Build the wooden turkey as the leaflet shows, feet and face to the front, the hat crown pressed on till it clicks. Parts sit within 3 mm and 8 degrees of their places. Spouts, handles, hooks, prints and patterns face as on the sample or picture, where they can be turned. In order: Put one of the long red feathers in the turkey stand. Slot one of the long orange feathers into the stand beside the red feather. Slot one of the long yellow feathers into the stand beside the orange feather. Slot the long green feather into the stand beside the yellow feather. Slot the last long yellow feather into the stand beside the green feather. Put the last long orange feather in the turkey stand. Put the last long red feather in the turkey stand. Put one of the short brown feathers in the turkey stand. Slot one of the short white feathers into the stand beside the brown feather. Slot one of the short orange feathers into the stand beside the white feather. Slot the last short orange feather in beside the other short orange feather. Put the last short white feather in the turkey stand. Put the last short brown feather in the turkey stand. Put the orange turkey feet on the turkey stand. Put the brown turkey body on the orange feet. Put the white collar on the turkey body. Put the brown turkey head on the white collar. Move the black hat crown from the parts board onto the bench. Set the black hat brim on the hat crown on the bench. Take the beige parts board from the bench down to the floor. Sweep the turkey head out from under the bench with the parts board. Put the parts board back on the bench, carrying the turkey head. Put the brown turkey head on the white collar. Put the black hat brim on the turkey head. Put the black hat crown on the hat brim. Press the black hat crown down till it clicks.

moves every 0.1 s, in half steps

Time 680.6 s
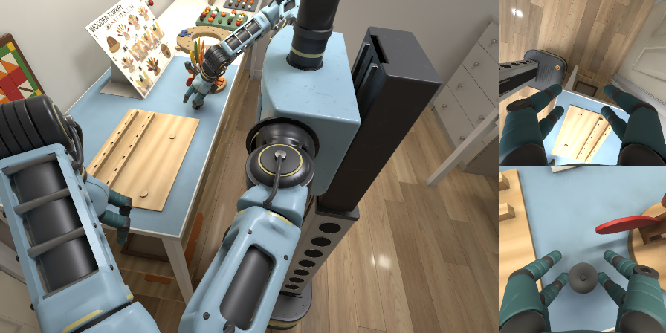C549 R458661476457588518539500592058t519463631i519537631m481529631r481472631e541576497 L447607303500600500402500478058t519537631i519463631m481463631r481536631e494576248

hold
hold
R506478502
R513454505500498500500
R536430522500492500500e556434485
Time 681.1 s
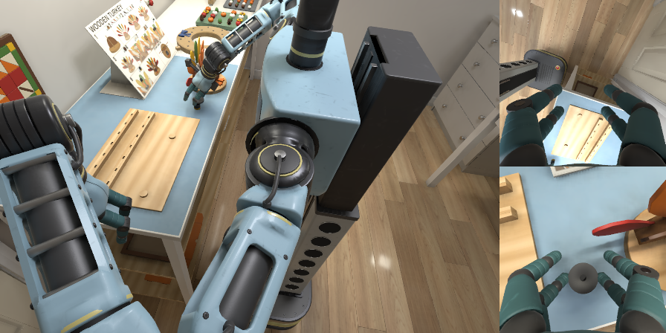C549 R458659477457588518539500592058t519463631i519537631m481529631r481472631e542574497 L447607303500600500402500478058t519537631i519463631m481463631r481536631e494576248

R557416539500488500500e584402470
R565412567498484499500
R560410590498482499500
R545412610500480500500
R528412623501480503500
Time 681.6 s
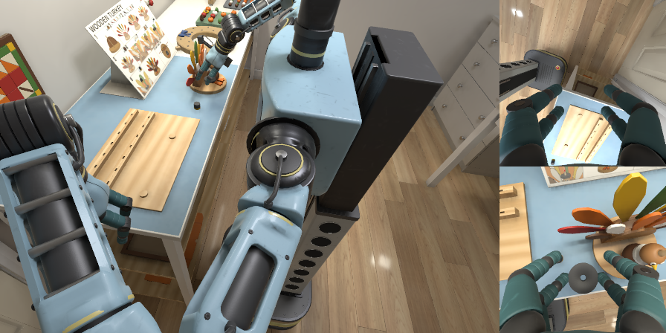C549 R470641492456589513528500596058t519463631i519537631m481529631r481472631e558554489 L447607303500600500402500478058t519537631i519463631m481463631r481536631e494576248

R516414631501480503500e539470469
R507420633501478503500
R496440622499480502500
R488464606499482502500
R487496573499488502500
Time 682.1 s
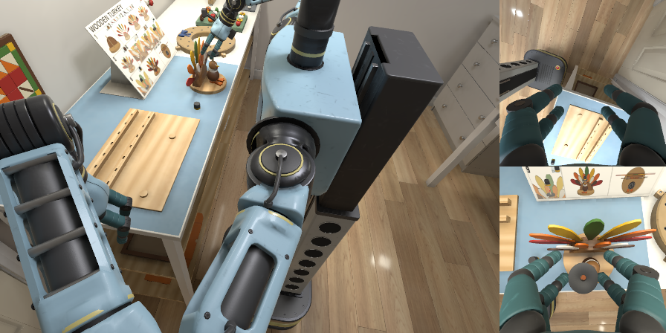C549 R469629516454588507515501599058t519463631i519537631m481529631r481472631e563553487 L447607303500600500402500478058t519537631i519463631m481463631r481536631e494576248

R491520542
R497524516
R500516504
hold
hold
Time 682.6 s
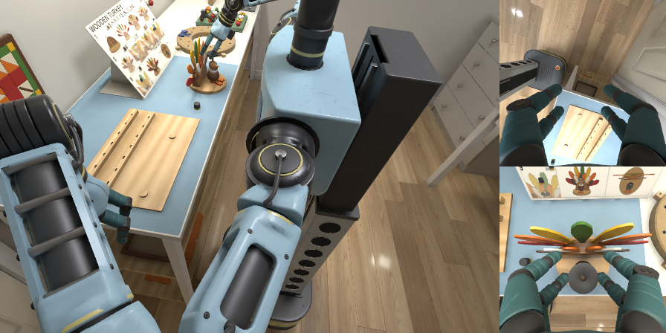C549 R468632520453588506513501599058t519463631i519537631m481529631r481472631e560557489 L447607303500600500402500478058t519537631i519463631m481463631r481536631e494576248

hold
hold
hold
hold
R502498496
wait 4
R503500499
R504504500504500502500
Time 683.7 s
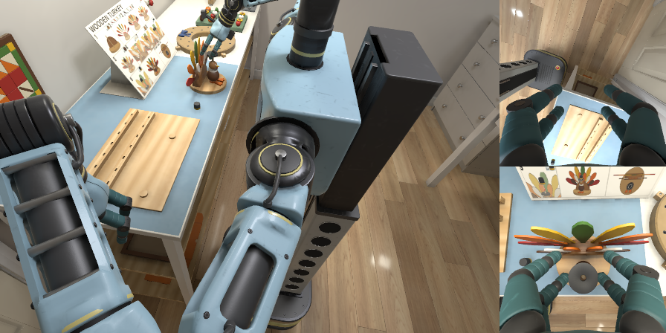C549 R468632519453588506513500599058t519463631i519537631m481529631r481472631e560556489 L447607303500600500402500478058t519537631i519463631m481463631r481536631e494576248

R504508500
R504512500
R503514499
R501514498
R501514498
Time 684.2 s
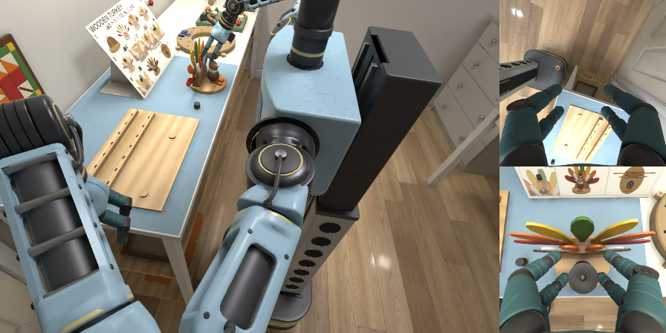C549 R469635519453588507513499599058t519463631i519537631m481529631r481472631e560556489 L447607303500600500402500478058t519537631i519463631m481463631r481536631e494576248

R503514499
R503514499
R503514499
R503514499
R503514499
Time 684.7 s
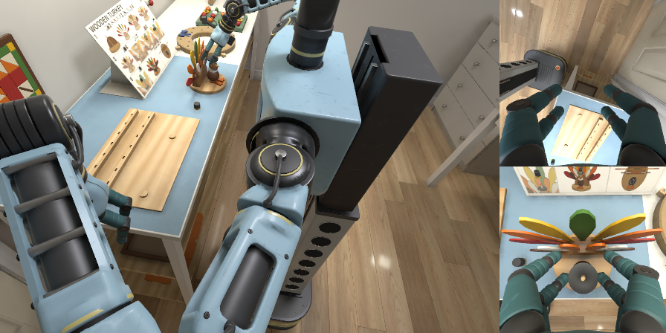C549 R469637519452588507513499599058t519463631i519537631m481529631r481472631e559557489 L447607303500600500402500478058t519537631i519463631m481463631r481536631e494576248

R503512499
hold
hold
hold
hold
Rm500499500r500501500
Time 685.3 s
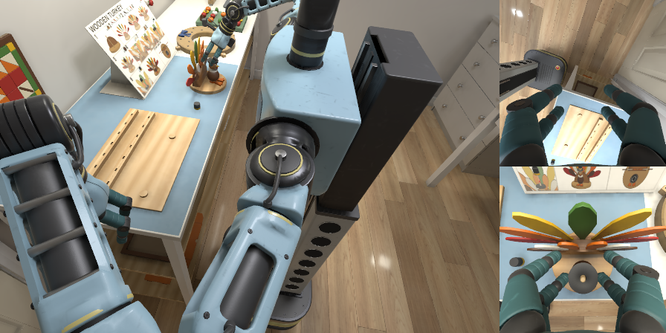C549 R469640519453588507513499599058t519463631i519537631m481529631r481472631e559558490 L447607303500600500402500478058t519537631i519463631m481463631r481536631e494576248

R503496499m500499500r500499500
R503494499t500498500i500502500m500502500r500498500
R503490499m500502500r500498500
R507476499t500501500i500501500m500502500
R510460496t500501500i500499500
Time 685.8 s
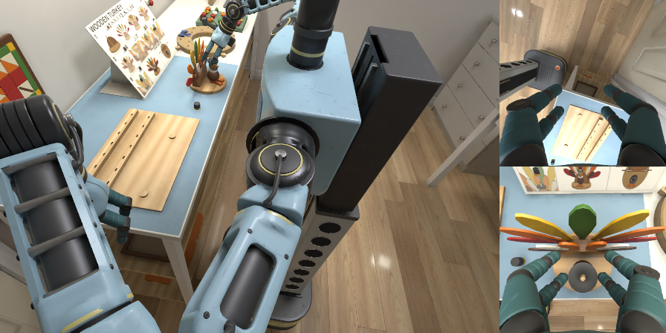C549 R469638519453588507513499599061t519461631i519538631m481531632r481469631e559557489 L447607303500600500402500478058t519537631i519463631m481463631r481536631e494576248

R515448485499502497500i500499500m500507500r500493500
R517448466499504493500
R514470432496510483500
R510498400494514474500
R499534378491518464500e455486514
